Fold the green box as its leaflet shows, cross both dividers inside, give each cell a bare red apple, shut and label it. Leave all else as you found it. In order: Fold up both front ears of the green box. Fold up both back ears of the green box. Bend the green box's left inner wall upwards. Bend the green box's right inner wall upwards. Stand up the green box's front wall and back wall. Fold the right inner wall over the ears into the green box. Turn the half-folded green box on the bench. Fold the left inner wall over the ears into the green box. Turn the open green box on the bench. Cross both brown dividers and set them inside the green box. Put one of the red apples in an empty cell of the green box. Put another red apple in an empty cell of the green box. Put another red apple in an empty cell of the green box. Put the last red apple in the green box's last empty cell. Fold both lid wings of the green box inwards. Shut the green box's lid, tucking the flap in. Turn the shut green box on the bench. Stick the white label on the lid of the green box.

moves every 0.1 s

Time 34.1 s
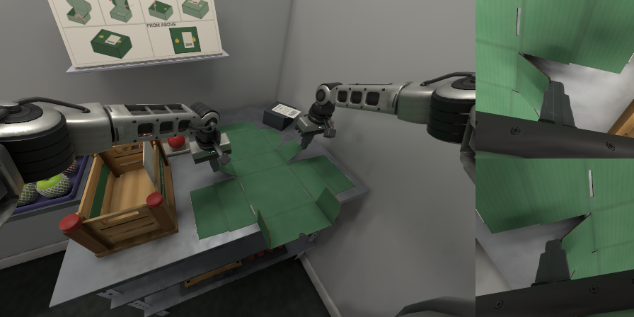C544 R561611378490599507406493468000e588533310 L484611352505599515406510467000e434535295 E489545

R464495488497500507500 L538493512514499495500
R464497487497500507500 L537496513511499494500
R463501487498500507500 L536501512507499492500
R465510488498500506500e493503503 L534510512504500492500
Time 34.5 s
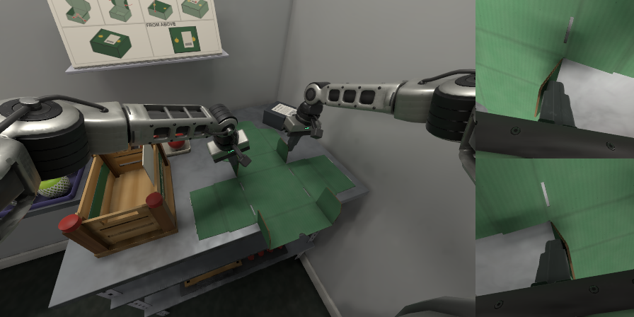C544 R546610373481598503407482468000e587533310 L500610356513594530408523468000e441536295 E489545

R470518490498500505500 L530517511502500494500
R477524492498500504500 L523524508501500495500
R484527494499500503500 L517527506501500496500
R492521497 L508521503
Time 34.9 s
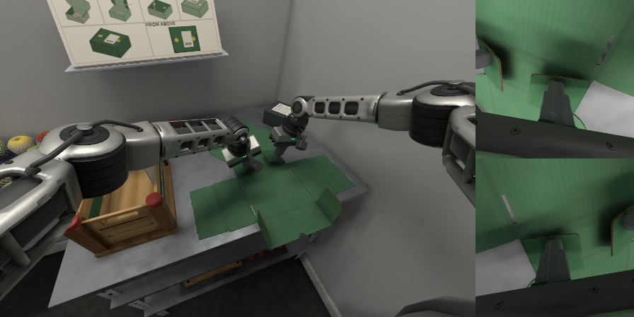C544 R535619369475597500408476468000e583538311 L510619360520592532410531468000e451545294 E489545

R497512499 L503512501
R500505500
hold
hold
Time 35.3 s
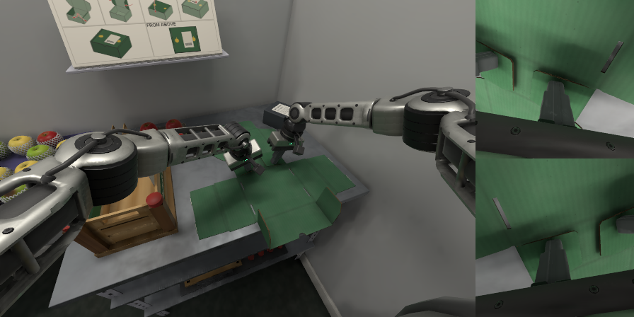C544 R535622369474597501408476468000e582539312 L511622361521592533410531469000e453547293 E489545

R501494499 L499489497500500501500
R503486497500500499500 L499476491499500502510
R505482493500500498500 L499473478498500505500
R507484487500500497500e512483496 L498480465497500507522e487470504
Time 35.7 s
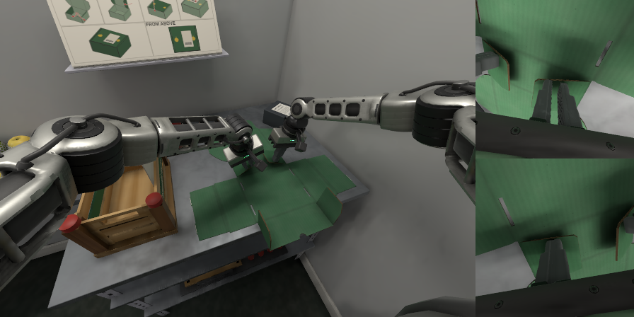C544 R536617367476597501408477468000e585536311 L511614356517593532409528468010e449540295 E489545

R510489482499500495500 L486490461495501507500
R511492479499499494500 L473496463492501506517
R512496476499499493500 L463500468490501504500
R513498474499499493500 L460502471489501502517
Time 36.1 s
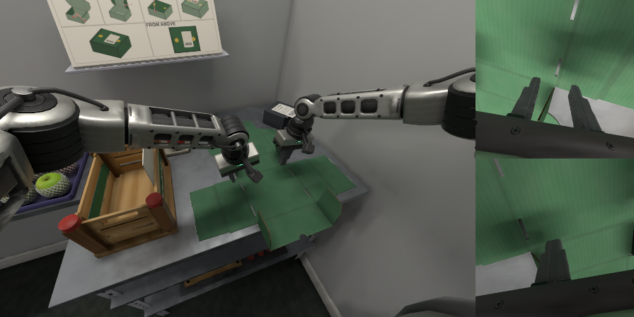C544 R540614358484599500407485468000e591530308 L501611340510597522407517468041e438532295 E489545

R511503476499500494500 L458503471489501502500
R509507480499500495500 L459503471490501502517
R508513483499500496500 L458503472490501503500
R506516487499499497500e499502500 L461503475490501502500
